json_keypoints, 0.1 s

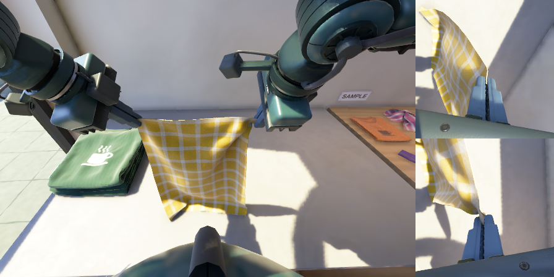R 391 -111 1145, 48 2 -88, 88 3 48, 2. L 387 152 1149, 46 -34 -82, 87 3 48, 2. Base. Head 0 41. Camera 113 0 1339, 75 0 -66, 0 -100 0
{"right": {"points": [333.1, -114.2, 1249.9, 381.2, -111.6, 1139.4, 400.7, -111.0, 1150.2]}, "left": {"points": [331.0, 192.9, 1247.2, 396.3, 152.8, 1154.2, 377.1, 152.1, 1143.7]}, "base": [0.0, 0.0, 0.000], "head": [-0.001, 0.722]}

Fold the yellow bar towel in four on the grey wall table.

{"right": {"points": [362.2, -113.3, 1235.5, 407.0, -110.7, 1123.6, 427.5, -110.0, 1134.2]}, "left": {"points": [358.9, 193.9, 1232.3, 421.7, 153.8, 1137.7, 404.1, 153.2, 1128.4]}, "base": [-0.3, 0.0, 0.000], "head": [-0.001, 0.723]}
